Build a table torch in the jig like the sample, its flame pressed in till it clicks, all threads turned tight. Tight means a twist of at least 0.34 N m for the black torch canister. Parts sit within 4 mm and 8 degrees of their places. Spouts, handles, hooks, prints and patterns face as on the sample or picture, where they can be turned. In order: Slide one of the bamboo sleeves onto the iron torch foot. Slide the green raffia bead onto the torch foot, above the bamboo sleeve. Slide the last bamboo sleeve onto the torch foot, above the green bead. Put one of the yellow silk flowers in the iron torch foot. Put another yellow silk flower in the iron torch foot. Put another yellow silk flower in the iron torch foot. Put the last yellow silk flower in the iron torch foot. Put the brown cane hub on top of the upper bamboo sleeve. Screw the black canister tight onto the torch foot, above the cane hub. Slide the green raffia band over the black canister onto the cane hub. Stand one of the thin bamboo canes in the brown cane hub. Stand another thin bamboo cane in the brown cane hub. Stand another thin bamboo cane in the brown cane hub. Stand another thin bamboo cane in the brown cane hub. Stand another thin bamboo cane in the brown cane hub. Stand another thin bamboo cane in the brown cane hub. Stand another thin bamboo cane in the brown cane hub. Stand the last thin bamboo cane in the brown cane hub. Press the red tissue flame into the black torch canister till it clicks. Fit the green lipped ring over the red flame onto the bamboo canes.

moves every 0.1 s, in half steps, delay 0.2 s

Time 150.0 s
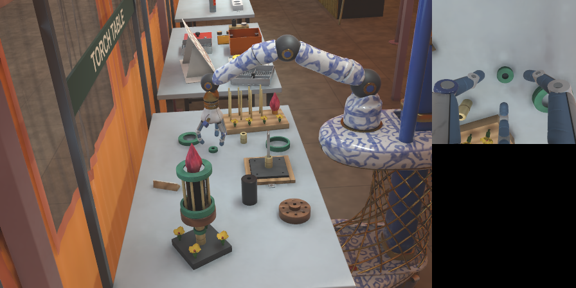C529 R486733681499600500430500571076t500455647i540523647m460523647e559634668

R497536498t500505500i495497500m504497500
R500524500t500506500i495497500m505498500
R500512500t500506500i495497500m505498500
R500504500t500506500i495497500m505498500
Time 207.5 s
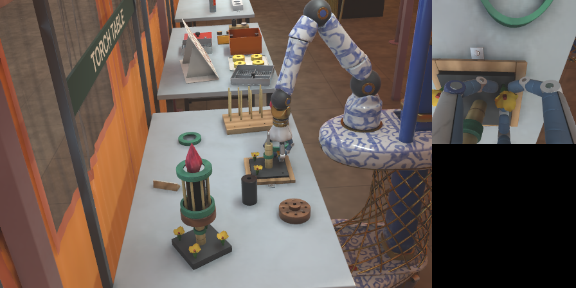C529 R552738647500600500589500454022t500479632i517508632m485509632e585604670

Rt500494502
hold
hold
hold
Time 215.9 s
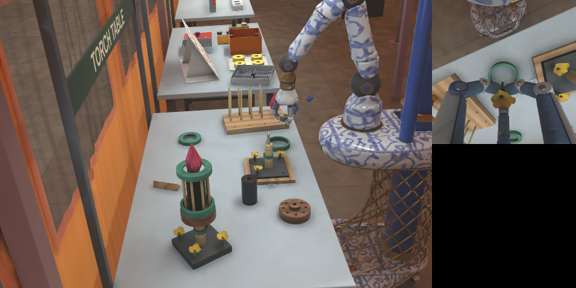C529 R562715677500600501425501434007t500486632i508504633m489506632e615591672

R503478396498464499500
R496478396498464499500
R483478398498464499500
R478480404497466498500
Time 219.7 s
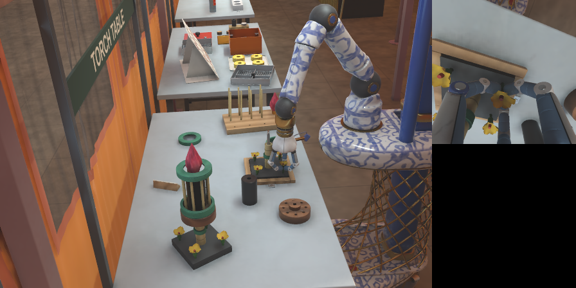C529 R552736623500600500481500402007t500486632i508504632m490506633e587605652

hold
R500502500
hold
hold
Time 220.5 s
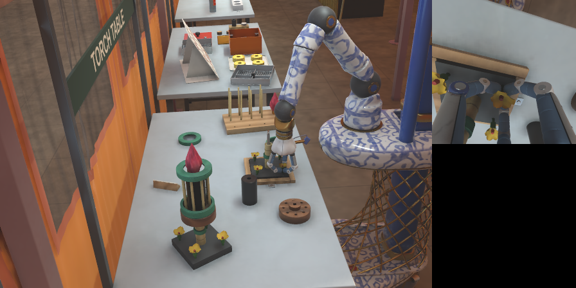C529 R552738623500600500475500403007t500486632i508504632m490506633e586606651

Ri502501499m498501499
Rt500497500i502502500m498501500
Rt500495500i506504500m495503500
Rt500490500i512507500m491505500
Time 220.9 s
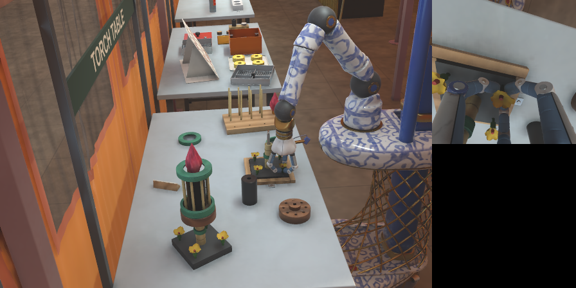C529 R552738623500600500475500403011t500484632i509505633m488507633e586606651

Rt500486502i516509500m487508500
Rt500485506i516509504m486508504
Rt500492503
hold
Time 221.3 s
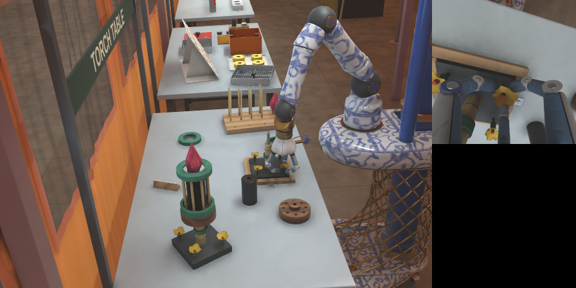C529 R552738623500600500475500403032t500474633i520511632m480512632e586606651

Rt500500499
Rt500500499
hold
R500494500t500499501
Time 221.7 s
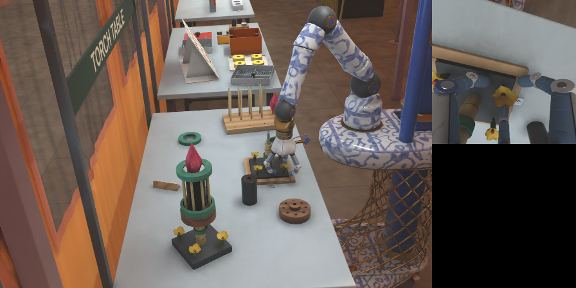C529 R552738623500600500475500403053t500466636i530517636m470517636e586606651

R500486500t500499501
R502472501
R502460501
R500456500
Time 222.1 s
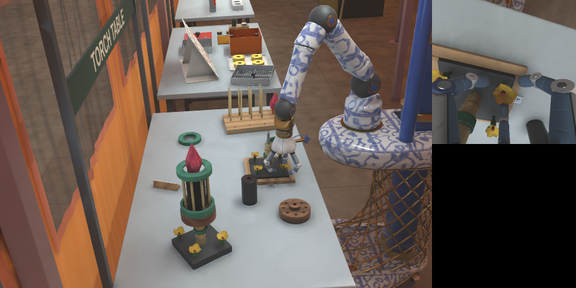C529 R552736623500600500475500403053t500465636i530517636m470517636e586605652

R499458502
R499468502
R500478500
hold
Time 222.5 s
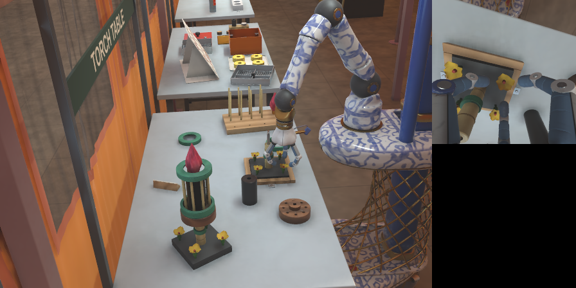C529 R552728623500600500475500403053t500465636i530517636m470517636e592601655

hold
hold
R501498491t500497504i505503506m495503506
R502494478t500490510i510506510m490506510
R504490455t500485509i513508509m486508509
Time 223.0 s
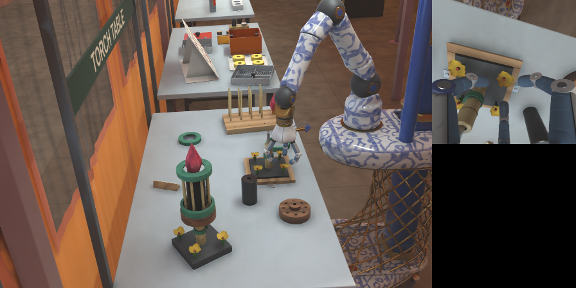C529 R552726623500600500475500403053t500465636i530517636m470517636e593600656

R502488436t500482505i514509504m485508504
R503486415t500482501i515509501m485508501
R504488399t500482500i516509500m485509500
R507494391t500482500i516509500m484509500
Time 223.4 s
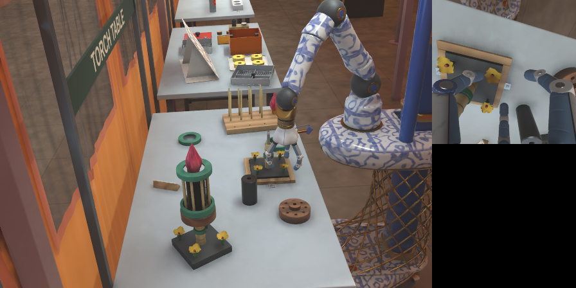C529 R553724615500600501475501403085t500449646i544525647m456526647e593601652

R505502390497498501500t500484500i516509500m484509500
R505508390t500488501i512507500m488507500
R506510393
R505508404t500495500
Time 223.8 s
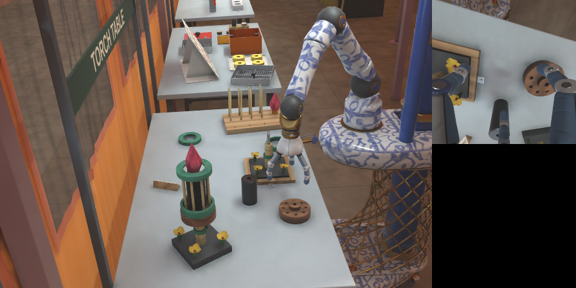C529 R554723593500600501475501403131t500426647i564537647m436537647e591606641

R504506422t500498499
R502504447
R501504468
R500502486
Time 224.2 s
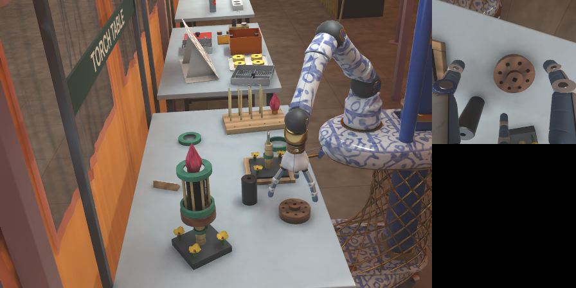C529 R555725573500600501476501403142t500418647i571541647m429541647e588614630

hold
hold
hold
R500506500t500506500i496498500m504498500
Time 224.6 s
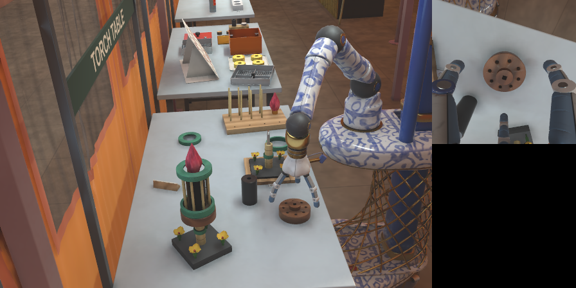C529 R555725568500600500476500403142t500418646i571541647m429541647e588616627

R501518498
R501534498500498500500t500505500i496498500
R500546500t500504500i497498499m503498499
R498550499i497498499m503498499
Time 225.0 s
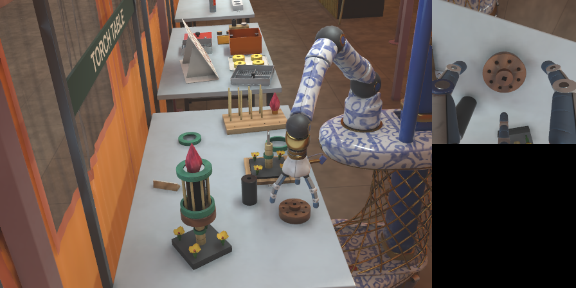C529 R555727568500600500476500403139t500423647i567539647m433539647e588617627

R500548500t500503500i497498500m504498500
R500536500t500502500i496497500m504497500
R500524500t500502500i495497500m505497500
R500510500t500503500
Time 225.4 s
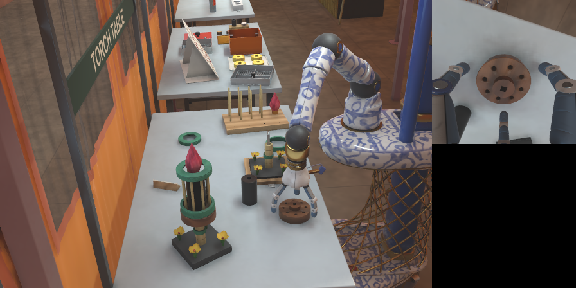C529 R555737568500600500477500403130t500427647i563537646m437536646e585622623

Rt500503500i496498500m505498500
Rt500503500i495498500m505498500
Rt500503500i495498500m505497500
R500500500t500503500i495497500m505497500
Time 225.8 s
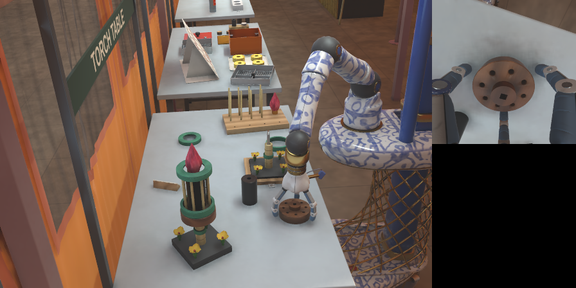C529 R555740568500600500477500403119t500431647i558533646m442533646e584623623

Rt500504500i495497500m505497500
Rt500504500i495497500m505497500
Rt500504500i495497500m505497500
Rt500504500i499500500m500500501
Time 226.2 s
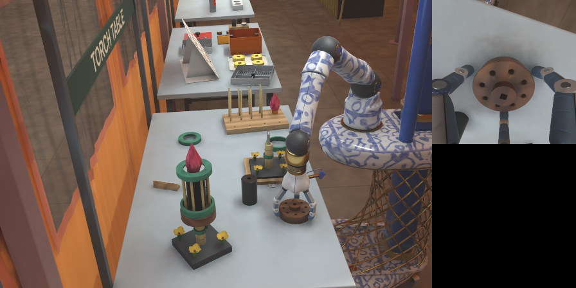C529 R555740568500600500477500403108t500435647i552530646m448530646e584623623

Rt500504500
Rt500504500m500501500
Rt500504500m500501500
Rt500505500i491494500m508496500
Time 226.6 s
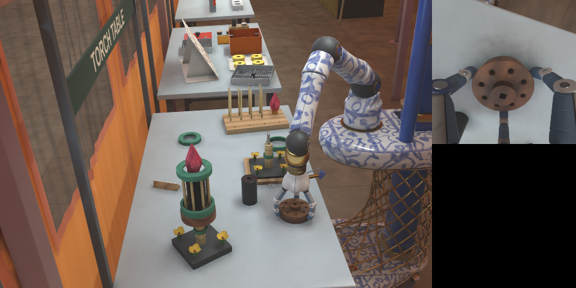C529 R555740568500600500477500403103t500440647i551529646m448530647e584623622

Rt500512500i482489499m517490499
Rt500517499i475485497m524485497
R500498500m523487498
R500492500t500517499i477487497
R500486500
R502474501
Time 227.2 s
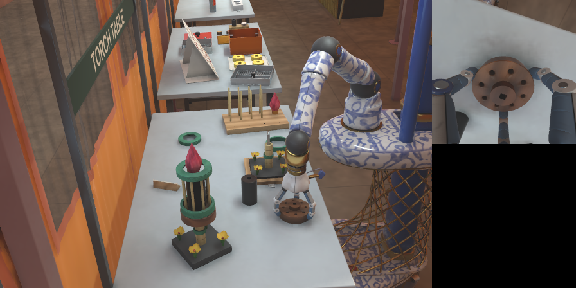C529 R555740568500600500477500403098t500442647i548528646m450528647e584623622

R502462501
R500450500
R499448502
R499456502
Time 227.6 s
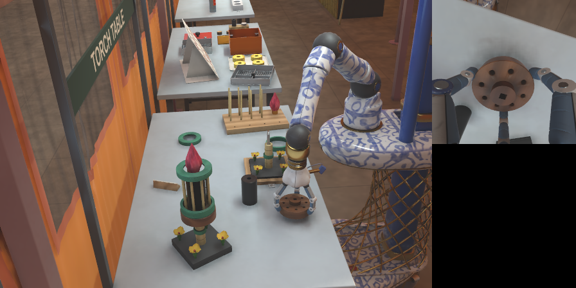C529 R555734568500600500477500403098t500442647i549528646m450528647e586621624

R500472500
R500486500
hold
hold
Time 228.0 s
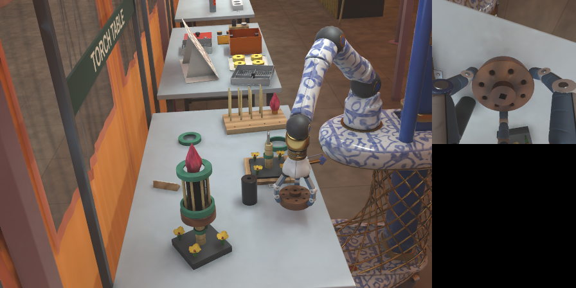C529 R555727568500600500477500403098t500442647i549528646m450528647e588617627

hold
R499494506
R497488517
R493474534
R488464549
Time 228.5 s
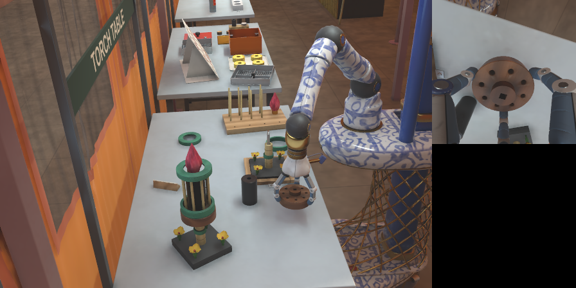C529 R555726569500600500477500403098t500442647i549528646m450528647e588616627

R485452566
R483444577502498501500
R483438584
R482438585501498498500
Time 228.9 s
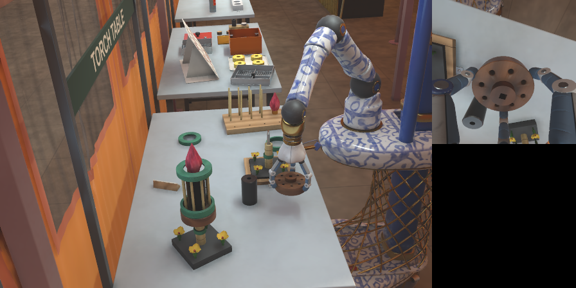C529 R552718580500600499477499403098t500442647i549528646m450528647e590610635

R481438587501498498500
R479438586
R482438585503498499500m523489498
R482438585
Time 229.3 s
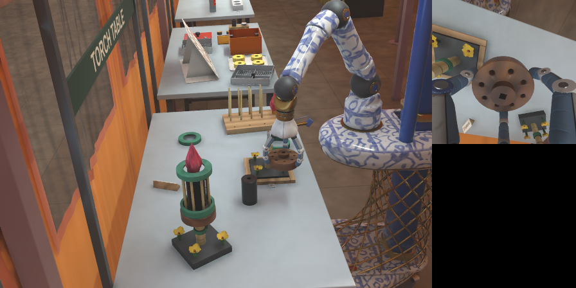C529 R548705598500600499479499402098t500442647i549528646m450528647e596601648

R483442581503498499500
R483448577
R483466572501498498500
R483484572
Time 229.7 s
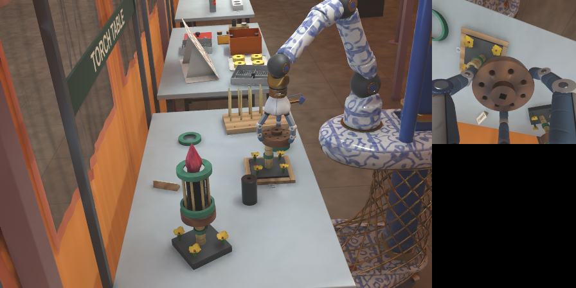C529 R544693615500600500480500402098t500442647i549528646m450528647e603595658

R484500568
R486512560502498501500
R490514546
R494510529
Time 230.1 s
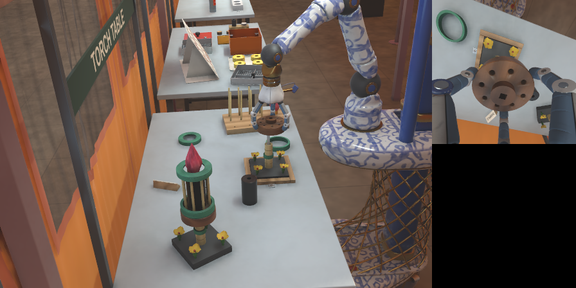C529 R540690629500600499481499402098t500442647i549528646m450528647e607593663

R497504512
hold
R500498500
hold
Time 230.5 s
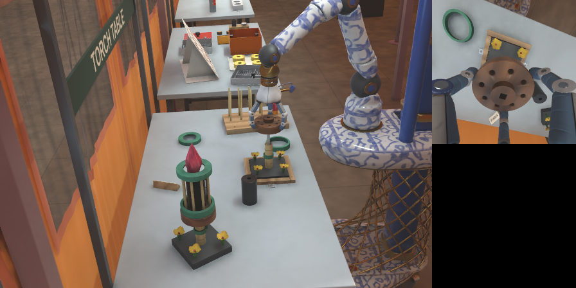C529 R539692635500600500482500402098t500442647i549528646m450528647e607593664

R500500500
R503506499
R503514499500498500500
R503520499
R501522498500498500500
R501524498
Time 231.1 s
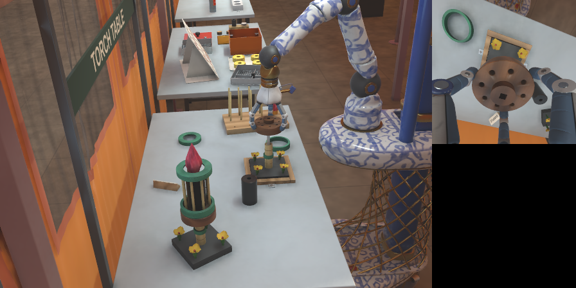C529 R540694635500600500482500402098t500442647i549528646m450528647e606593664

R500524500
R500530500
R500534500
R503536499500498500500
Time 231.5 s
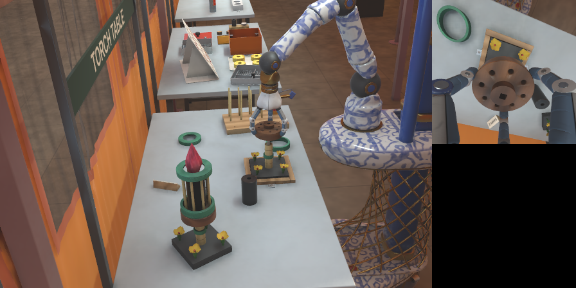C529 R540699634500600500483500401098t500442647i549528646m450528647e604594664

R503534499500494500500
R501526498498492499500
R501518498498490499500
hold
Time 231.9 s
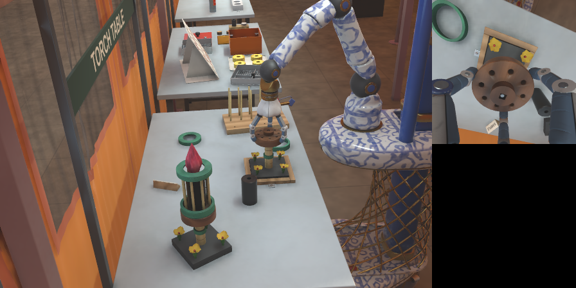C529 R540706635499600500484500401098t500442647i548528646m450528647e600596663

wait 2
Rt500509500i488494500m512495500
Rt500500499i500500501m501500500
Rt500499500i501500500m499501500
R501496498t500499500i501501500m499501500
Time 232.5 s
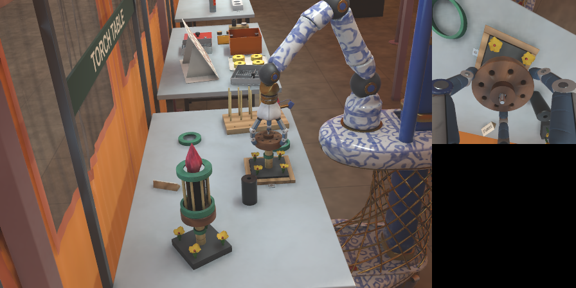C529 R540709635500600500489500401098t500442647i548528646m450528647e599596663

Rt500499500i502501499m499501500
R500494500t500498500i502502500m499502500
R502490501t500493500i508505500m493505500
R502484501t500492500i509505500m492506500
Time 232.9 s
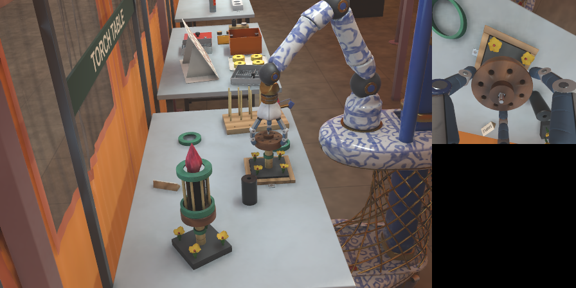C529 R540709634500600500489500401103t500439646i550529647m447529647e599596663

R500472500t500495500m495504500
R500458500i503502500
R500452500
R502454501
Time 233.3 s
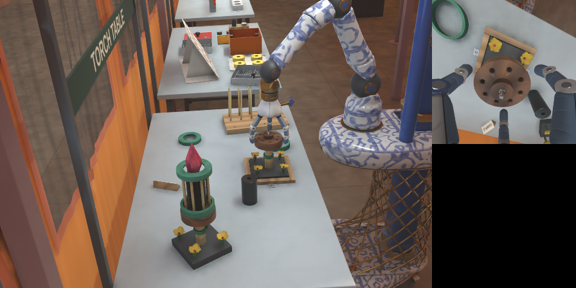C529 R540705634500600499489499401120t500431646i558533647m440534647e601595663

R500466500
R500478500
hold
hold
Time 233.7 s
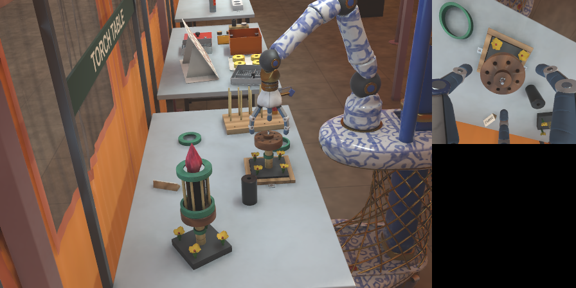C529 R540696634500600499489499401121t500431646i559534647m440534647e605594664

R500500500
hold
Rt500505500i498499500m502499500
R495498492t500511500i493496500m507496500
R491496480t500511500i490494500m510494500
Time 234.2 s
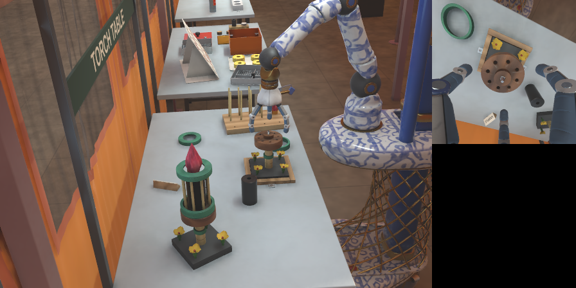C529 R540695634500600499489499401121t500431646i559534647m440534647e606593664

R483496463502498501500t500499500i498499500m501499500
R475494449t500503501i492495501m507496501
R471494440500498500500t500498500i497498500m503498500
R471498437t500502500
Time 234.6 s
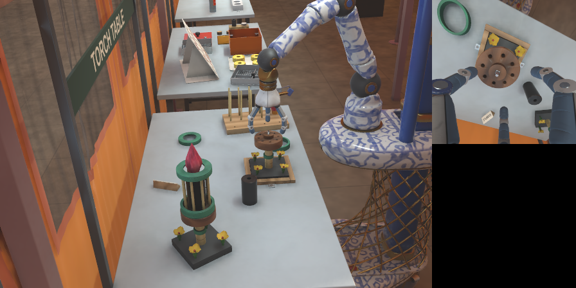C529 R537694629500600500490500401106t500439647i552530647m447530647e603594663

R471510437t500503499
R469524436499498502500t500505500i494496500m506497500
R463540430499496502500t500512500i485491499m515492499
R463550423t500501501i498499500m502499500
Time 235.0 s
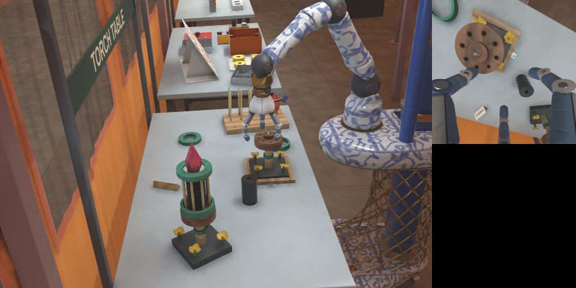C529 R531695616500600500490500400097t500442646i549528647m451528647e595599658

R463556420t500497500i506504500m495503500
R464558426499498502500
R469552436499496502500
R475542449
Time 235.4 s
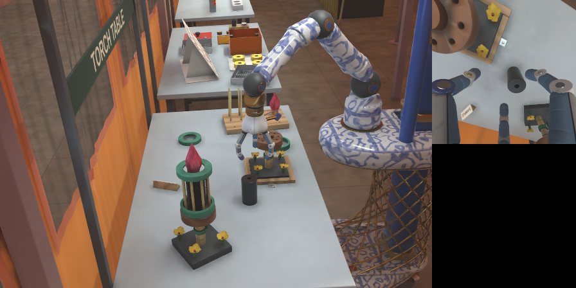C529 R524706600500600501492501400091t500445647i545526647m455526647e583609649

R483528463
R489518476
R495508490
hold
